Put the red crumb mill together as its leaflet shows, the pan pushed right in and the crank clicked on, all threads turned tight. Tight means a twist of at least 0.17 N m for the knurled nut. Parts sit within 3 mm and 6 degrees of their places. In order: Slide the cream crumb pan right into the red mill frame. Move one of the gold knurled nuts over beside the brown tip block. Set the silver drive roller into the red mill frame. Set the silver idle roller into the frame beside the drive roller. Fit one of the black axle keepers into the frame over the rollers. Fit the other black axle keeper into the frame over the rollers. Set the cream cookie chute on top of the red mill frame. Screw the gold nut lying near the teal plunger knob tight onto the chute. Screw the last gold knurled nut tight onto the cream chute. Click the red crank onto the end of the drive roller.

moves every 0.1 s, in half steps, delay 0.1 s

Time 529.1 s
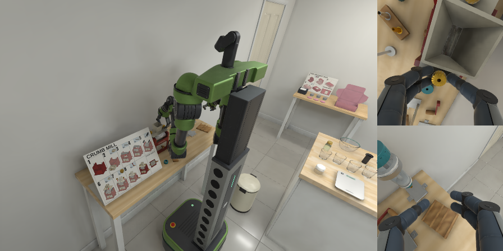C532 R564697640488577563598501517036t500473645i512526646m488526646e579701536 L472703563500600501405500531025t500521645i512479647m488479647e503697488

L500498497
Lt500499500i500502500m500502500
Lt500495500i500505500m500505500
hold
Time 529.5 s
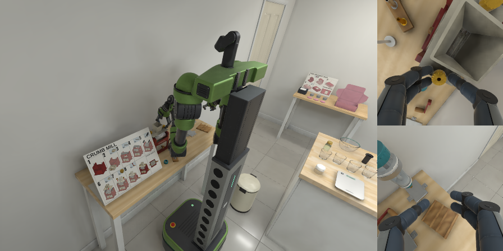C532 R564697640488577563598501517036t500473645i512526646m488526646e579701536 L472703563500600501403500524024t500521645i512481647m488480647e503697489

Lt500495500i500505500m500505500
Lt500498499i500502499m500502499
Lt500488495i500509496m500509496
Lt500480490i500516493m500516493
L500498497500524500500t500478489i500517493m500518493
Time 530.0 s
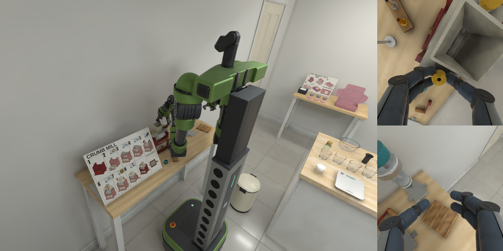C532 R564697640488577563598501517036t500473645i512526646m488526646e579701536 L472703563500600500403500525015t500517644i512485646m488484646e503697489

L500498497500558500500t500477488i500518492m500519492
L500498497501584502500t500477488i500518492m500520491
L502498496501594502500
L502496496501574502500t500477488i500519492m500521491
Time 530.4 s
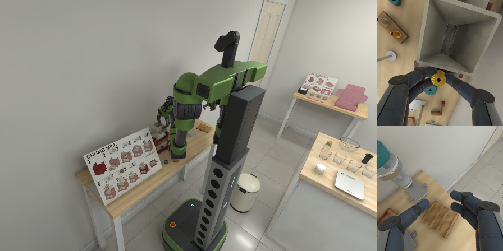C532 R564697640488577563598501517036t500473645i512526646m488526646e579701536 L472703563500600500422500562014t500516644i512486645m488484646e503698485

L502496496501542502500t500476488
hold
hold
Li500518492
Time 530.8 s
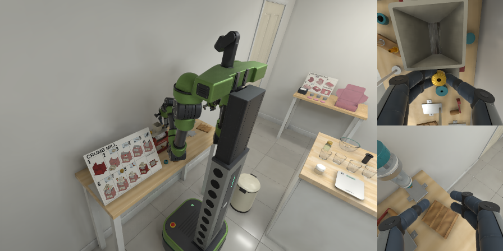C532 R564697640488577563598501517036t500473645i512526646m488526646e579701536 L472703564500600500434500576014t500516644i512486645m488484646e503698483

L499496496502500499500t500478489i500516493m500518492
Lt500490496i500508497m500509497
Lt500501500i500499500m500499500
Lt500502500i500498500m500498500
Lt500502500i500497500m500497500
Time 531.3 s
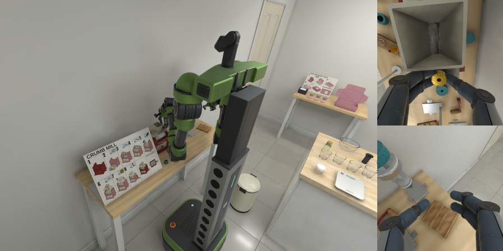C532 R564697640488577563598501517036t500473645i512526646m488526646e579701536 L472703563500600500435500576016t500517644i512485646m488483646e503698483

L500498497
Lt500501500
L502500496500476500500
L502500496500444500500
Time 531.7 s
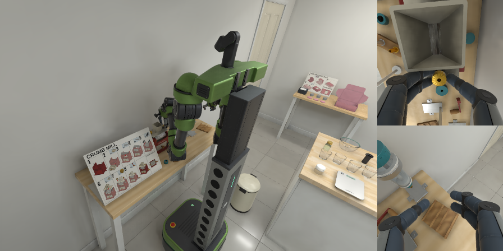C532 R564697640488577563598501517036t500473645i512526646m488526646e579701536 L472703563500600500432500573021t500520644i512483646m488481646e503698483

L502498499500416500500i500498500
L502498499500406500500i500497500m500499500
L500498500500424500500t500501500
hold
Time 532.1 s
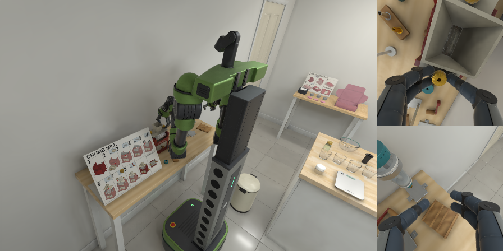C532 R564697640488577563598501517036t500473645i512526646m488526646e579701536 L472703563500600501407500536022t500520644i512481646m488480646e503697487

L500500497498484501500
Lt500501501i500500501m500500501
Lt500498501i500503501m500504501
hold
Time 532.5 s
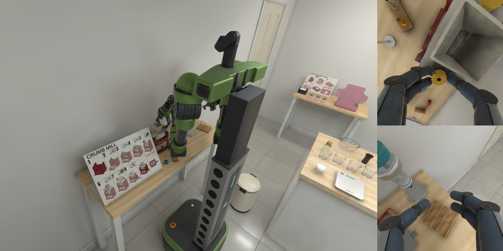C532 R564697640488577563598501517036t500473645i512526646m488526646e579701536 L472703563500600500403500524024t500521645i512480646m488480647e504697489

L500498497t500496500i500505500m500505500
Lt500496500i500505500m500504500
Lt500492497i500506498m500507497
Lt500482491i500514494m500516493
Lt500475487i500519491m500521490
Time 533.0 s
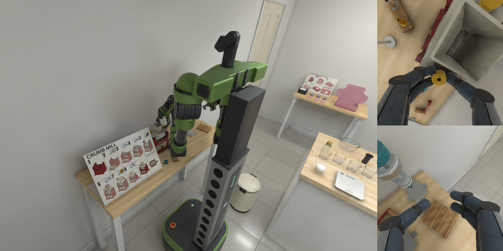C532 R564697640488577563598501517036t500473645i512526646m488526646e579701536 L472703563500600500403500525016t500517645i512484646m488484647e503697489

Lt500479489i500517492m500518492
L500498497500524500500t500478490i500517493m500519492
L500496497500558500500m500520492
L500496497501584502500t500478489i500518492
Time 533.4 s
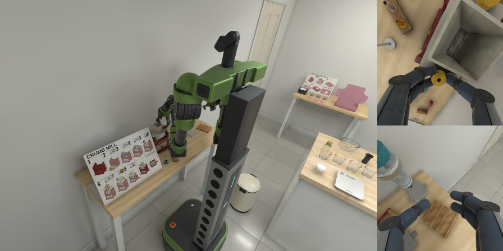C532 R564697640488577563598501518036t500473645i512526646m488526646e579701536 L472703563500600500405500532014t500516644i512485646m488485646e503697489

L502496496501594502500i500517493
L502496496503574500500
L501496494503542500500
Lt500479490i500516493m500517492
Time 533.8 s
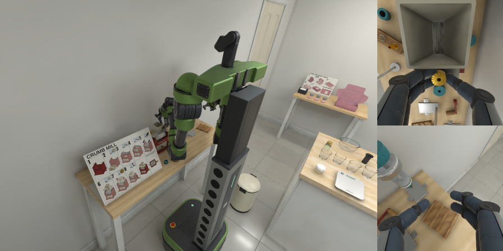C532 R564697640488577563598501517036t500473645i512526646m488526646e579701536 L472703564500600500433500574013t500516644i512486646m488486646e503698483

hold
L499496496500502500500
hold
hold
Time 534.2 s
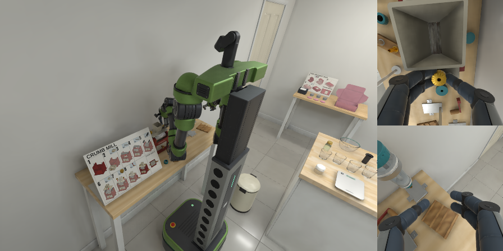C532 R564697640488577563598501517036t500473645i512526646m488526646e579701536 L472703564500600500435500576013t500516644i512486646m488486646e503698483

Lt500482492i500514495m500515494
Lt500492497i500506498m500507498
Lt500501500i500499500m500499500
Lt500502500i500498500m500498500
Lt500502500i500497500m500497500
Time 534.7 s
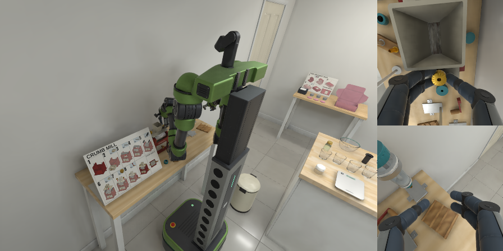C532 R564697640488577563598501517036t500473645i512526646m488526646e579701536 L472703563500600500435500576018t500518644i512484646m488484647e503698483

Lt500503500i500497500m500497500
Lt500506500i500493500m500493500
Lt500507501m500493500
Lt500504501
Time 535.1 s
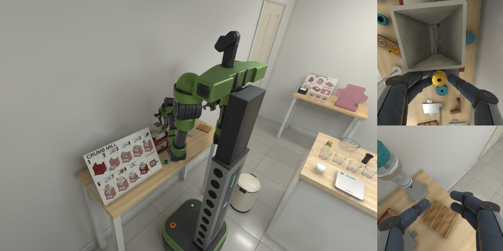C532 R564697640488577563598501518036t500473645i512526646m488526646e579701536 L472703563500600500435500576026t500522645i512480646m488479647e503698483

hold
Li500498500m500499500
L502500499
L502502499
L503498500
L502492499
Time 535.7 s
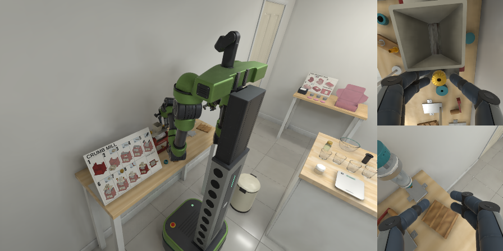C532 R564697640488577563598501517036t500473645i512526646m488526646e579701536 L472703563500600500435500576033t500525645i512476646m488475647e503698483

L502482499
L500472497
L500470497
L500476497
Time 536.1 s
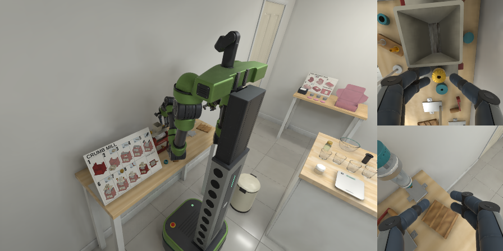C532 R564697640488577563598501517036t500473645i512526646m488526646e579701536 L473701564500600500435500576033t500525645i512475646m488475647e503698484

L500484497
hold
hold
hold
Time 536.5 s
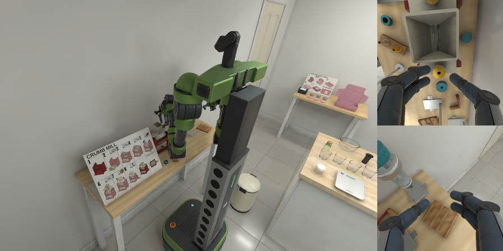C532 R564697640488577563598501517036t500473645i512526646m488526646e579701536 L472698564500600500435500576033t500525645i512475646m488475647e502697486

L502500496500496500500t500499500i500501500m500502500
L502500496500490500500t500497499
L504500495500480500500t500493498i500504499m500505498
L505500494500470500500t500498500i500501500m500502500
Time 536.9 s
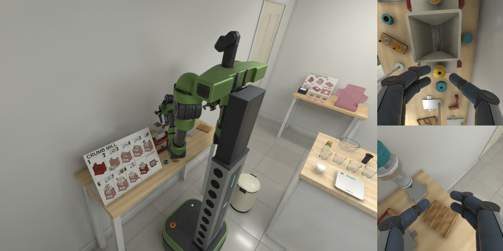C532 R564697640488577563598501517036t500473645i512526646m488526646e579701536 L473698563500600500431500572029t500523645i512476646m488477646e502697487

L508502491500464500500t500502501m500499500
L508504491500462500500m500498501
L504512492500470500500i500500501
L502518493500482500500t500501500
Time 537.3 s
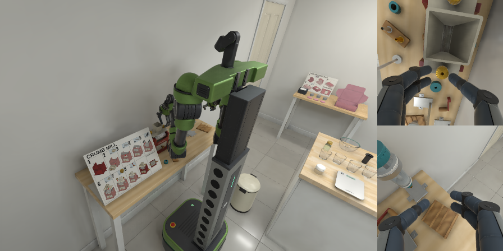C532 R564697640488577563598501517036t500473645i512526646m488526646e579701536 L474699562500600500417500556030t500524646i512477646m488477647e503697487

L502518496500492500500
L504514499
L518508507
L533504511t500499500
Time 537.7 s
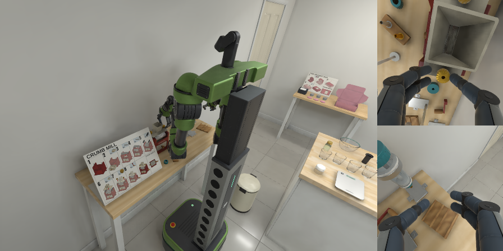C532 R564697640488577563598501517036t500473645i512526646m488526646e579701536 L474701562500600500415500553032t500526646i512477647m488477647e504698486

L544500502t500497500
L548500484t500495499
L535498464t500493499
L516500448t500490498
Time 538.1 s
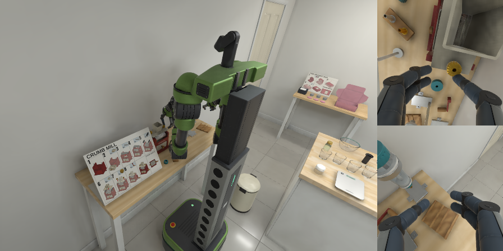C532 R564697640488577563598501517036t500473645i512526646m488526646e579701536 L482702563500600501415499553037t500531647i512477647m488477647e506698484

L488500444t500489498
L464500447t500488497
L445500459t500489497
L445500493
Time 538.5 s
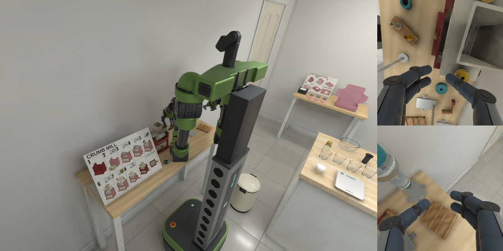C532 R564696639488577563598501518036t500473645i512526646m488526646e579701535 L478701556500600501416500554024t500518644i512477647m488477647e506699479

L464502529t500504501
L490500550t500505502
L517500547t500506502
L539498536t500505501
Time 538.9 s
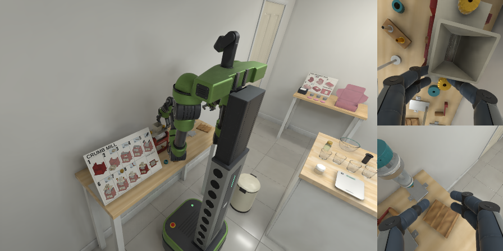C532 R563697639488577563598500518036t500473645i512526646m488526646e579701536 L473702560500600500415500552028t500522645i512477647m488477647e504698483

L552498509
L550498483
L533498461t500496499
L514500448t500493499
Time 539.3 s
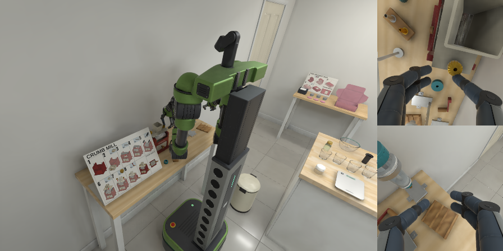C532 R564697640488577563598501517036t500473645i512526646m488526646e579701536 L481702563500600501415499553038t500532647i512477647m488477647e506698486

L488502444t500489498
L465502446t500487498
L446502458t500485497
L498498487500498500500t500488497i500497500m500497500 B500500500
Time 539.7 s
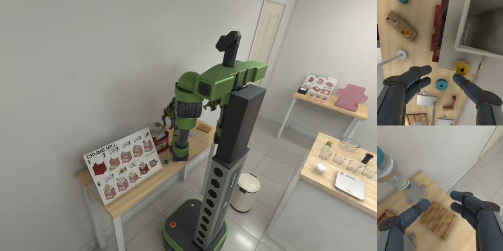C532 R566698642488577563599501517036t500473645i512526646m488526646e579701535 L482701562501600503419499558033t500528646i512477647m488477647e506699481

L498498484502498499500
Lm500498500
hold
Lt500501500
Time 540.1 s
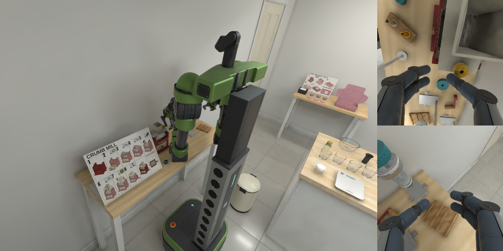C532 R564696639489577563598500517036t500473645i512526646m488526646e579701535 L482702560503600504420499560028t500519644i512475647m488475647e506699481

Lt500503500
L498498494t500505501
Lt500507501
L501498494t500508502
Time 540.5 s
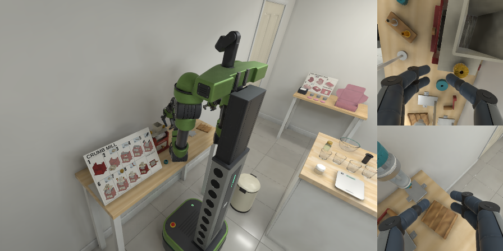C532 R565697640488577563598501517036t500473645i512526646m488526646e579701536 L482702561502600503418500558028t500519644i512474647m488475647e506699481

Lt500509502
Lt500510502
L499496498t500510502
L497494500t500511502
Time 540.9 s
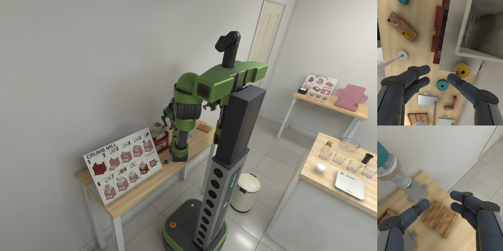C532 R565697640488577563599501517036t500473645i512526646m488526646e579701536 L483701561502600503418500557031t500522644i512474647m488475647e506699481

L499488498t500511502
L498482497t500511502
L499480496
L498480494
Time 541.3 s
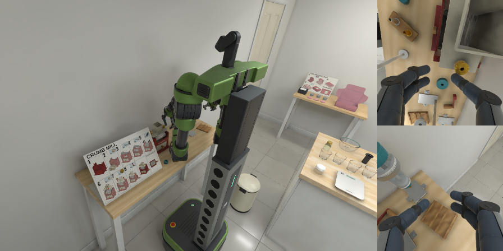C532 R565697640489577563599501517036t500473645i512526646m488526646e579701536 L483699561502600503418500557038t500530646i512474647m488475647e506699483

hold
L499492496t500498500
Lt500494499
Lt500493499
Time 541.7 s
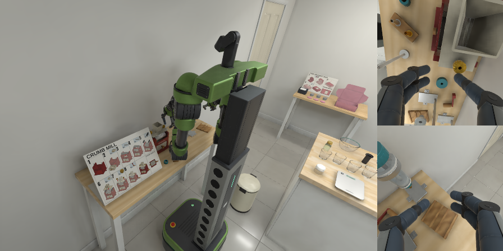C532 R564697640489577563599501517036t500473645i512526646m488526646e579701536 L482698561502600503418499557040t500531646i512474647m488475647e506698484

hold
hold
L498498497
L492500499498498501500
L483500500
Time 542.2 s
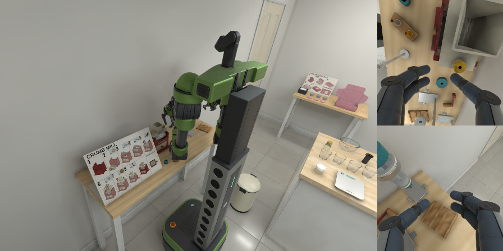C532 R565697640489577563599501517036t500473645i512526646m488526646e579701536 L482697561502600503418499557035t500527646i512474647m488475647e506698485

L475500503498496501500
L469500505498494501500
L465502506497492502500t500496500i500504500m500504500
L466504505497490502500t500493498i500506498m500505498
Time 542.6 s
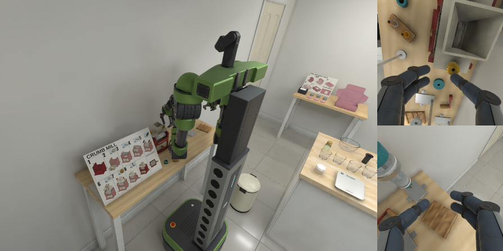C532 R565697640489577563599501517036t500473645i512526646m488526646e579701536 L478698562501600502416500555035t500527646i512474647m488475647e504698487

L471506504497486502500t500497500i500504500m500503500
L480512500498478501500t500493498i500506499m500506499
L490516500500468500500t500486495i500511497m500511497
L496518498501464502500t500501501i500499501m500500501
